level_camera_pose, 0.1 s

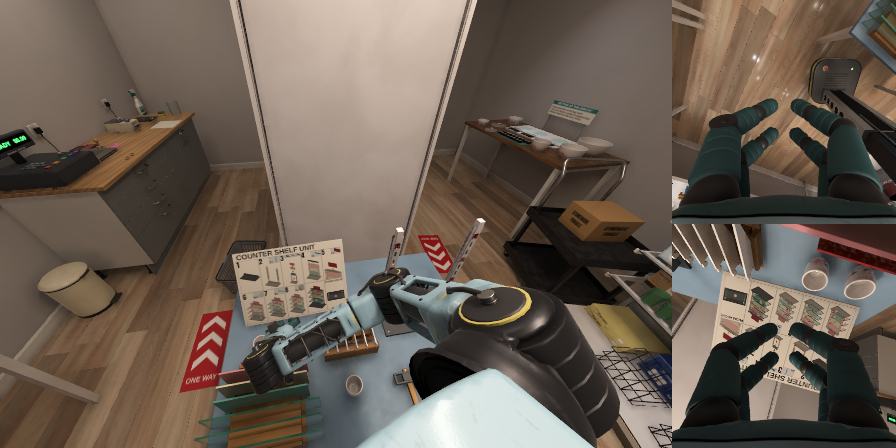R -142 670 312, 0 73 69, -93 26 -28, 12, tips 18 -14 131, 19 14 131, -19 14 131, -19 -14 131. L -481 404 -288, 0 100 0, 76 0 64, 12, tips 19 15 131, 19 -14 131, -19 -14 131, -19 14 131. Base. Head -40 40. Camera 1628, 0 64 77, 100 0 0
R464667328500573569407526472012t500500500i500500500m500500500r500500500 L380601178500600500576500564012t500500500i500500500m500500500r500500500 B500500500 E500500

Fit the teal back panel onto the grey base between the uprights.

R459672318501586551403489521012 L380601178500600500576500565013
